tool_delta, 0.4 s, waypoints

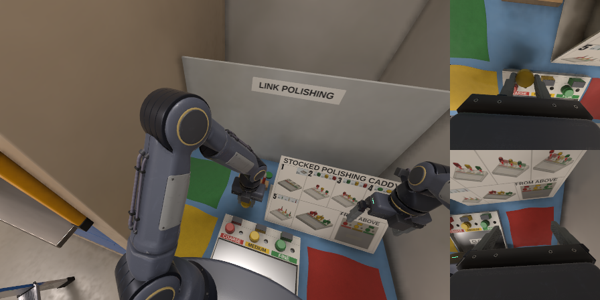R 430 534 208, 0 100 1, 95 0 -32, 110. L 82 658 343, 0 100 0, 95 0 -32, 38. Base. Camera 787, 0 73 69, 100 0 0

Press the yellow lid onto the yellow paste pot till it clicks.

R500500500 L422557519500500500462
